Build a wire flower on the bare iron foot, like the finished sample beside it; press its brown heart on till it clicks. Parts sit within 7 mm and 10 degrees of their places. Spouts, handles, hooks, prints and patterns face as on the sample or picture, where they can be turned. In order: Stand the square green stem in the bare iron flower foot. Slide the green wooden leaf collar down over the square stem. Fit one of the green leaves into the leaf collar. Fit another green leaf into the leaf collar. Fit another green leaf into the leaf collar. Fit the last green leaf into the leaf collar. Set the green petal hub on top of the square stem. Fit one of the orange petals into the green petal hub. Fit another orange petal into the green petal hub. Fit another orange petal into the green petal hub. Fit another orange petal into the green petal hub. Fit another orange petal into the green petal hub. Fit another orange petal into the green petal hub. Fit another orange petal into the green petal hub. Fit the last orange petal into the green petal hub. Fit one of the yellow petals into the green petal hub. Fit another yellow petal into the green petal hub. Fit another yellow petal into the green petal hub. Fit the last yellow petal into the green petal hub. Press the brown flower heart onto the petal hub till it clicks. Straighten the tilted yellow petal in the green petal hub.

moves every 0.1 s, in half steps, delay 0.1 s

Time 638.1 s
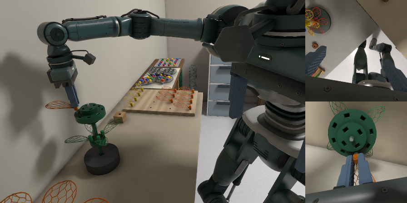C528 R430567390502600500519499402010e485517439 L534544305500600500470500596110e599476270

R500510500
R500510500
R500510500
R500510500
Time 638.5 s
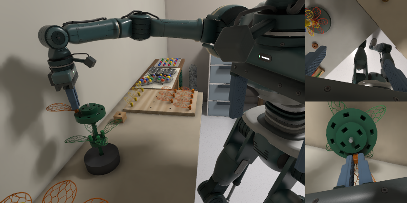C528 R430569390502600500520499402010e485518440 L534544305500600500470500596110e599476270

R500508500
R500504500
hold
hold
R500504500500500500507
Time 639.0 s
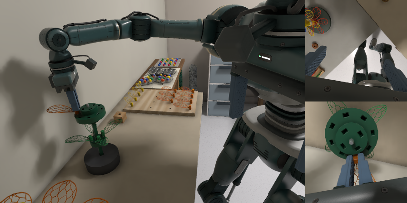C528 R430570390501600500520499402010e485519440 L534544305500600500470500596110e599476270

hold
hold
R500502500
R500490500
R500470500e503478495
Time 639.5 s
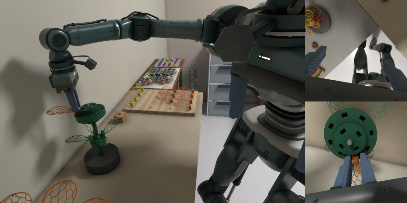C528 R430570390501600500520499402017e485519440 L534544305500600500470500596110e599476270

R507456508500496500531
R520454525500488500500
R539464553499476502500
R559470580499462502500
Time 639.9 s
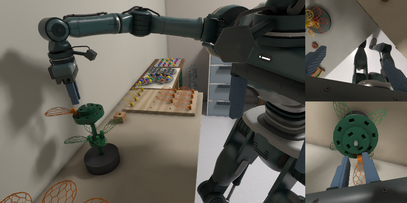C528 R433561393501600500526499403034e486514448 L534544305500600500470500596110e599477270

R575480599499448502500
R581494605499438502500e550504633
R583510605499430502500e561516628
R583524605498424501500e571526621
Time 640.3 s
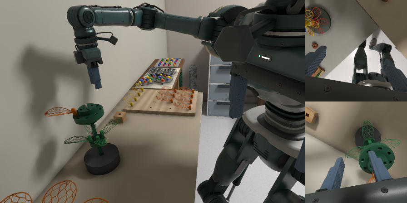C528 R449559414498600498561500421048e497514476 L534544305500600500470500596110e599476270

R580538601498420501500
R580548600500416500500
R578554596499414498500
R578562596498412499500
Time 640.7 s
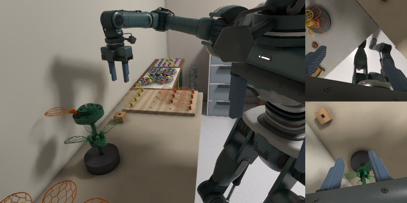C528 R466567435498600496595500468048e514523498 L534544305500600500470500596110e599477270

R578566594496412499500
R579566591495412497500
R577568590495412497500
R577568590494416495500
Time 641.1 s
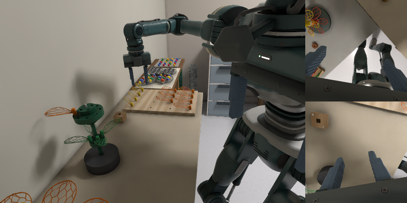C528 R482581454503600492595500531048e538530510 L534544305500600500470500596110e599477270

R579570589494418493500e606520521
R579570589491422490500e593516512
R578568587489428484500e577508506
R581570589487434477500e555498502
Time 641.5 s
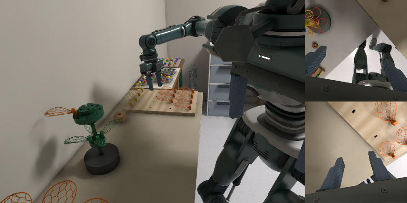C528 R499596473513599490563500578048e559533514 L534544305500600500470500596110e599477270

R576564582486444473500e529496500
R568556574488456472500e508494500
R549548554493470477500e494496500
R524544526499484488500
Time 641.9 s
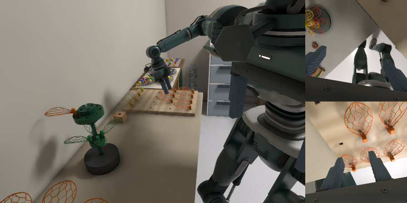C528 R514609489535593488530500595048e562532514 L534544305500600500470500596110e599476270

R506532507
R502516499500498500500
R500502500
hold
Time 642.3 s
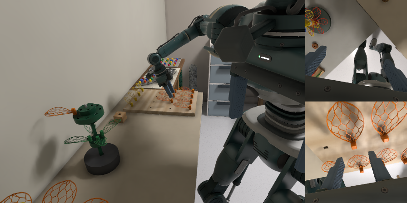C528 R516615491538592490526500597048e560532514 L534544305500600500470500596110e599476270

hold
R498512499498502501472
R496524501498502499500
R498526501
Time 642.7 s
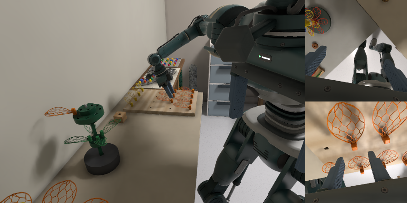C528 R516617491538592488527501596037e559532514 L534544305500600500470500596110e599476270

R498522501
R500520500498500501500
R500518500498500501489
R500510500
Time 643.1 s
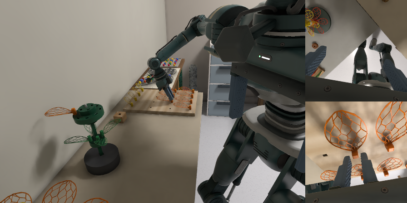C528 R516622491539591488527502596011e556532514 L534544305500600500470500596110e599476270

hold
hold
R500500500500500500497
R500480500
R497454497
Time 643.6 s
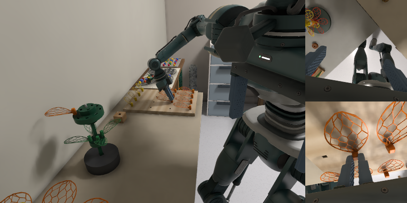C528 R516620491539591488527502596010e556532514 L534544305500600500470500596110e599476270

R487422483e525506501
R473404464500504500500
R453402441501514502500
R439408422501526502500
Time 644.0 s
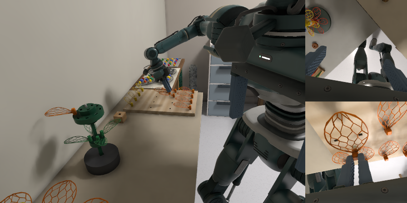C528 R510602484537592486531502595010e558532514 L534544305500600500470500596110e599476270

R431416408500540500500
R427424403500552500500
R427426401501560502500
R427428403501566502500
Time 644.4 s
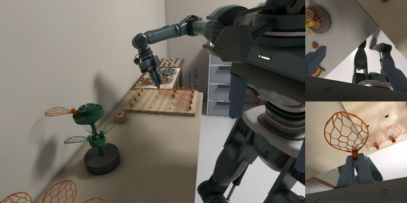C528 R495585465530592475561501579010e545531512 L534544305500600500470500596110e599476270

R425426401502572501500
R423426402502576501500
R425426403502576501500
R425426403501578502500
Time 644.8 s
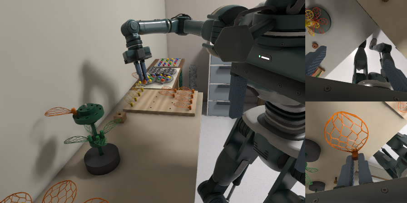C528 R479569444513593466593500537010e531528508 L534544305500600500470500596110e599476270

R425428401501578502500e427464459
R422434400501576502500e420458449
R422448398502570499500e417458437
R421468394500566500500e415460423
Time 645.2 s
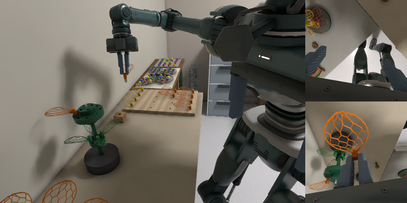C528 R463555423494594466599500483010e513520497 L534544305500600500470500596110e599476270

R419492395500560500500
R423512402500550500500
R439530422500536500500
R457538448498524501500
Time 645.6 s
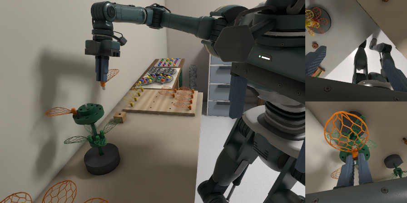C528 R447556402483594471586500449010e498515479 L534544305500600500470500596110e599476270

R479544477498512501500
R494542493
R501528502
hold
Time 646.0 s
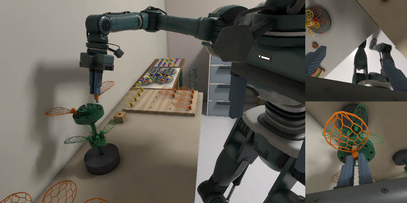C528 R444564399481594471583500445010e496518477 L534544305500600500470500596110e599476270

hold
R500500500
hold
R498502499501500498500
R495502497502500493500e494490487
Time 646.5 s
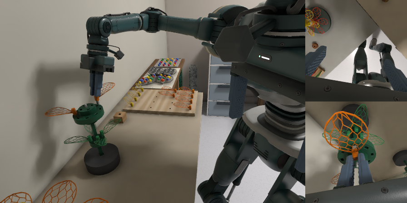C528 R444564399481594471583500445010e496518477 L534544305500600500470500596110e599476270

R493502496503500491500
R491502497504500493500
R493508498503500495500
R498510499
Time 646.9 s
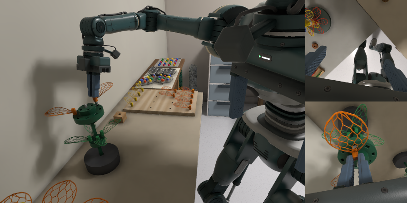C528 R443565398487595473583496445010e494516473 L534544305500600500470500596110e599476270

R500510500499500498500
R500510500
R500510500
R501512502
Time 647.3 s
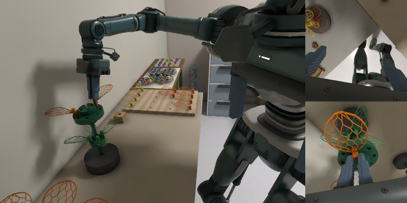C528 R443567398488596473583495445010e494517473 L534544305500600500470500596110e599476270

R502512501
R502510499
R500506500
hold
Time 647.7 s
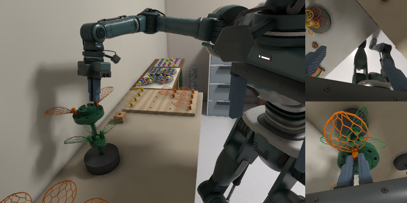C528 R443569398487596473583495445010e494518473 L534544305500600500470500596110e599476270

hold
R500502500500500500507
hold
R500500500
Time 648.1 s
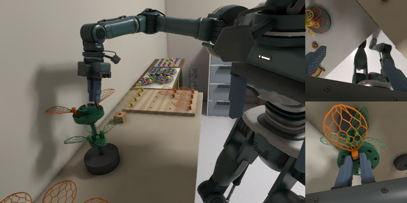C528 R443569398487596473583495445017e494518473 L534544305500600500470500596110e599476270

hold
R500496500
R500478500
R503460503500500500531
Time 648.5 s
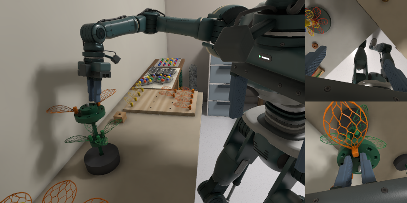C528 R443568399487596473583495445017e494518473 L534544305500600500470500596110e599476270

R511452517
R524458539502500499500
R544474570
R561490594503502497500
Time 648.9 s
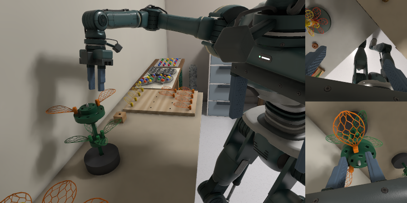C528 R447560404487596474583496445040e496516476 L534544305500600500470500596110e599476270

R570514609505512496500e575514590
R570532609507524496500
R569546607508534493500
R569554607510540491500
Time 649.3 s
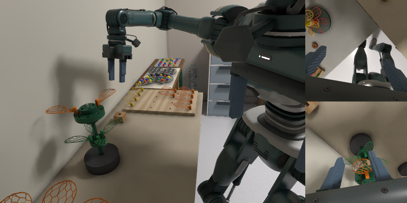C528 R461563426487597479576496435048e511519495 L534544305500600500470500596110e599476270

R571560604510544491500
R570560602510548491500
R570562602509552489500
R569560600509554487500
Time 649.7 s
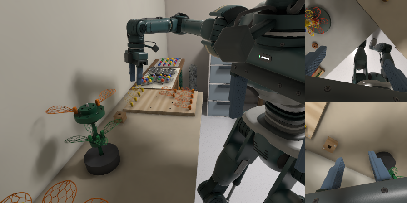C528 R478578451488599491546497411048e536530510 L534544305500600500470500596110e599476270

R571560600509554487500
R571560600507552488500e603528517
R572560602504550486500e605528511
R573558599502548487500e602524501
